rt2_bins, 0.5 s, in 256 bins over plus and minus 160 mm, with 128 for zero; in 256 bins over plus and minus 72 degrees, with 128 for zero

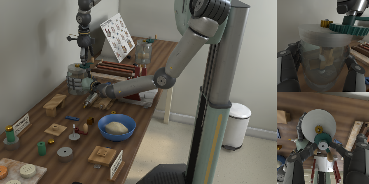R 591 -176 194, 1 -1 -100, -16 -99 1, 33, tips 0 -25 144, 23 92 138, 0 25 147, -23 92 138. L 627 -166 86, 61 -79 -9, -79 -61 1, 114, tips 0 67 146, 23 -64 147, 0 -65 147, -23 -65 147. Base. Camera 475 1311 792, -11 -88 -47, -99 10 6

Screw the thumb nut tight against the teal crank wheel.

0 129 128 129 128 129 221 188 128 128 128 128 131 125 128 128 128 128 133 124 128 128 128 128 128 128 54 128 128 128 128 128 128 128 128 128 128 128 128 128 128 128
